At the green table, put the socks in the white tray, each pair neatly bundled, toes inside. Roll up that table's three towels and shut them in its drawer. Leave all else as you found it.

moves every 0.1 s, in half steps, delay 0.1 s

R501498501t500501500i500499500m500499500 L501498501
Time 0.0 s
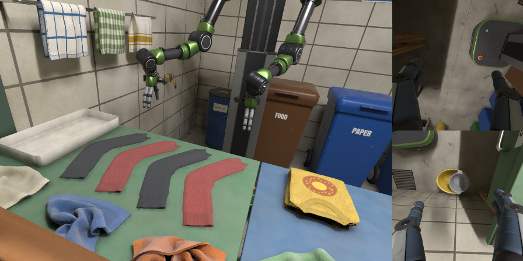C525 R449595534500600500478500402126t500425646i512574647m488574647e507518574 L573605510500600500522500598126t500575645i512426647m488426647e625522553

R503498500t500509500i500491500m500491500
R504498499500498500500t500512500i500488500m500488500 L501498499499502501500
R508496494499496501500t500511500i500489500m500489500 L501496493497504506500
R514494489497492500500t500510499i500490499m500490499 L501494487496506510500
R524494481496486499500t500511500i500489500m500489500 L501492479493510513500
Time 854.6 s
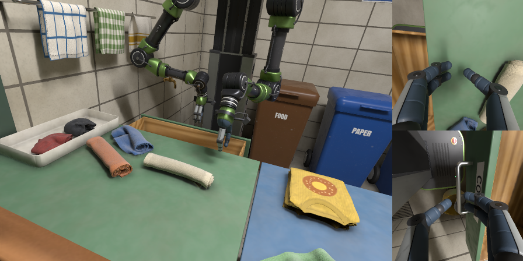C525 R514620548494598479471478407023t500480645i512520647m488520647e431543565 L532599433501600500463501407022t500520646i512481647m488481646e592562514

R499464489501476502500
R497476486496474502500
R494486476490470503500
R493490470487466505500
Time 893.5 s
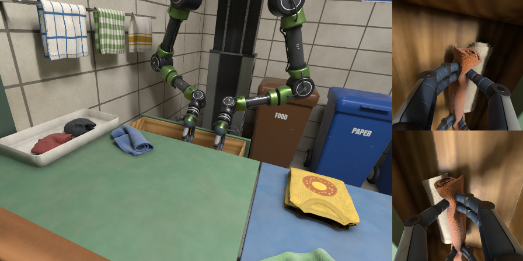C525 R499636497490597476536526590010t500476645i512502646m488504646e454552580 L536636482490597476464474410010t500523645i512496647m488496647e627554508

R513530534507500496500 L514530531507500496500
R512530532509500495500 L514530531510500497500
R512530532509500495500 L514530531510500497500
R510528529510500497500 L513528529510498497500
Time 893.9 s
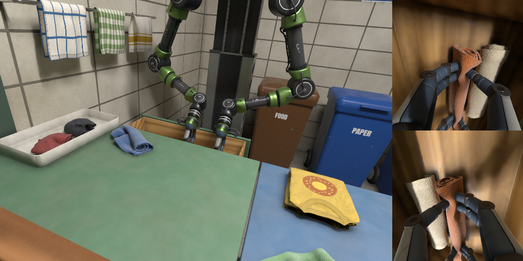C525 R501641502492598480536522591010t500476645i512502646m488504646e451552577 L538641487492598480464478409010t500523645i512496647m488496647e627554505

R508524525510500497500 L511524526509498495500
R507518519 L507518519
R505512513505500497500 L505514511505500497500
Lt500489497
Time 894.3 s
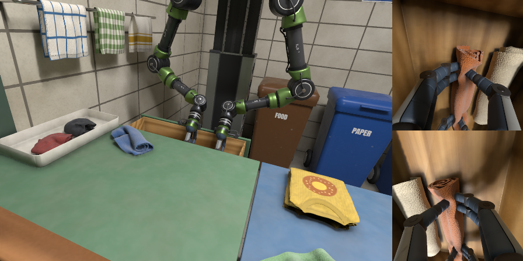C525 R503644506494599484536517592010t500476645i512502647m488504646e451552575 L540644491494598484464483408010t500523645i512496647m488495647e626554504

R500504504
L501502502
hold
hold
hold
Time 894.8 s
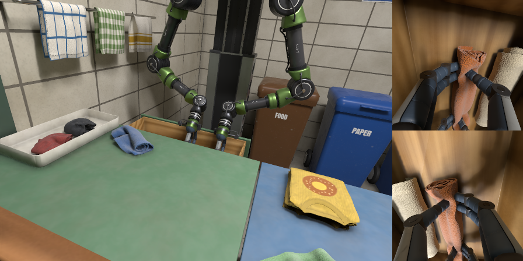C525 R503645506494599485536516592010t500476645i512503647m488505646e451552575 L540645491494599485464484408010t500522645i512496647m488495647e626554504

hold
R498500496 L500500496
R495500491 L497500490
R494502483 L494500483500500500500
R491502478 L490502476
R488502472498500501500 L489502470498500501500
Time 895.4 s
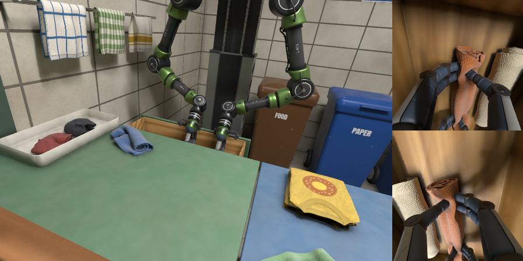C525 R502645505494599485536516592010t500476644i512503647m488504646e453552577 L539645490494599485463484408010t500522645i512496647m488495647e626555506

R486502469 L488502468
R485502467 L487502466
R485502467498500501500 L488502468498500501500
R488500472 L492502471
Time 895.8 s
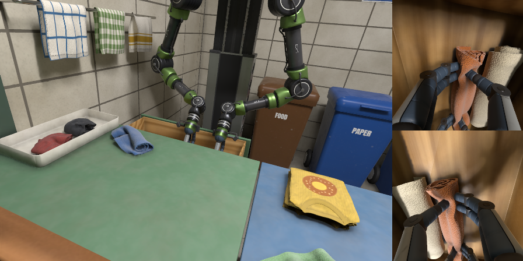C525 R500645500494599484536517592010t500476644i512502647m488504646e457553580 L537645485494599484463483408010t500522645i512496647m488495647e624555510

R491500478 L494502479
L497502486
hold
R498502496
